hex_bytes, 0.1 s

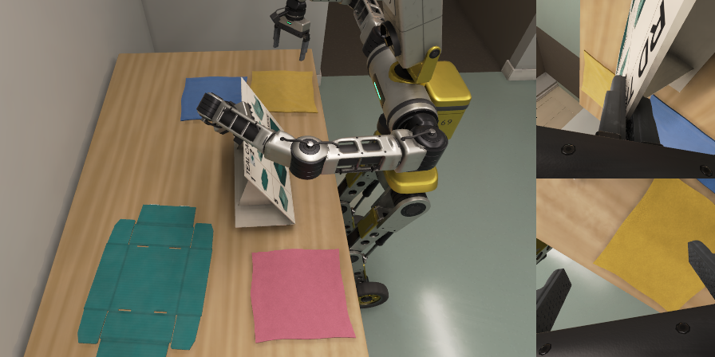R 74 846 1241, -11 99 -13, -75 0 66, 110. L -61 868 877, 42 79 45, -87 50 -6, 3. Base. Camera 1128, 0 79 61, 100 0 0

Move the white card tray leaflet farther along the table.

8008008008008008000008777E47B681F81E837FF5800800800
